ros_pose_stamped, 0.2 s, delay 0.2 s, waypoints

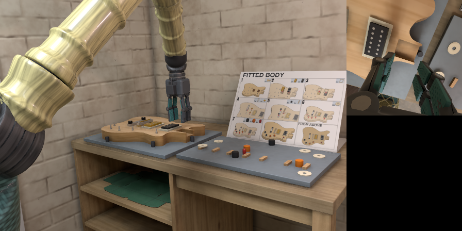R 814 -186 1001, 1 1 -100, -14 -99 -1, 48. Camera -277 -815 1257, 84 51 -20, 50 -86 -6
pose: {position: {x: 0.8137, y: -0.1857, z: 1.0005}, orientation: {x: -0.998, y: 0.070, z: -0.004, w: 0.004}}
gripper: {position: 0.0483}

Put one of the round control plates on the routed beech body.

pose: {position: {x: 0.7873, y: -0.2737, z: 0.9920}, orientation: {x: -0.996, y: 0.086, z: 0.003, w: -0.002}}
gripper: {position: 0.0482}
